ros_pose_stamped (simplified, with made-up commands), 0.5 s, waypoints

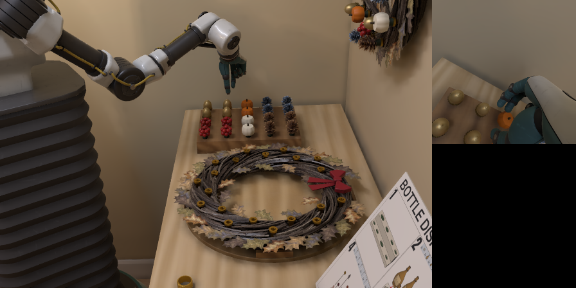R 610 -69 102, 0 0 -100, 65 76 0, 34, tips 15 22 124, 24 71 126, 6 71 125, -10 40 66, -21 39 59. Base. Camera -171 -1380 721, 42 77 -47, 86 -51 -6
pose: {position: {x: 0.6103, y: -0.0690, z: 0.1022}, orientation: {x: 0.345, y: 0.939, z: -0.002, w: 0.001}}
gripper: {position: 0.0337}
thumb: {thumb_x: 0.0146, thumb_y: 0.0223, thumb_z: 0.1243}
index: {index_x: 0.0239, index_y: 0.0710, index_z: 0.1255}
middle: {middle_x: 0.0060, middle_y: 0.0710, middle_z: 0.1251}
ring: {ring_x: -0.0096, ring_y: 0.0402, ring_z: 0.0657}
little: {little_x: -0.0215, little_y: 0.0393, little_z: 0.0593}
base: {forward: 0.0000, left: 0.0000, turn_left: 0.000}

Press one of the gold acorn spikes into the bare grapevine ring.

pose: {position: {x: 0.6051, y: -0.0723, z: 0.1048}, orientation: {x: 0.347, y: 0.938, z: 0.000, w: 0.002}}
gripper: {position: 0.0335}
thumb: {thumb_x: 0.0146, thumb_y: 0.0222, thumb_z: 0.1243}
index: {index_x: 0.0233, index_y: 0.0715, index_z: 0.1257}
middle: {middle_x: 0.0060, middle_y: 0.0707, middle_z: 0.1244}
ring: {ring_x: -0.0098, ring_y: 0.0404, ring_z: 0.0665}
little: {little_x: -0.0207, little_y: 0.0393, little_z: 0.0593}
base: {forward: 0.0119, left: 0.0084, turn_left: 0.035}
